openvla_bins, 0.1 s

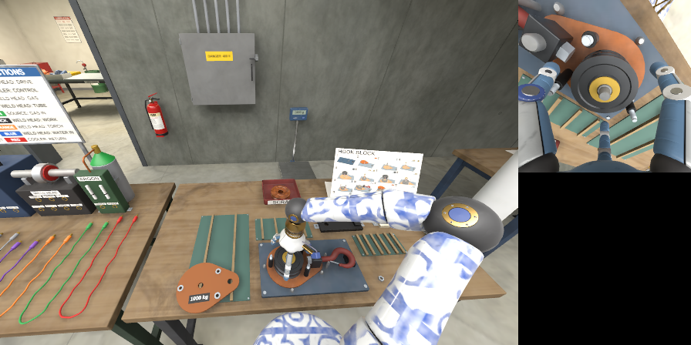R 113 311 705, 0 80 60, -96 16 -21, 140, tips 0 -78 147, 68 39 147, -68 39 147. Base. Camera 743, 0 -80 -60

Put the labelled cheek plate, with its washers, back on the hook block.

128 122 124 128 130 130 255 128 128 128 128 128 128 128 128 128 128 128 128
